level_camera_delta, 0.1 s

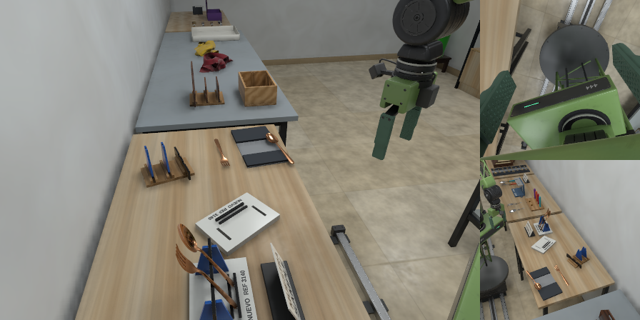R 311 329 562, 0 100 0, 75 0 66, 104. Base. Camera 582, -1 55 84, 100 1 0

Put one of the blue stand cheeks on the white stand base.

R500512500 B500500500
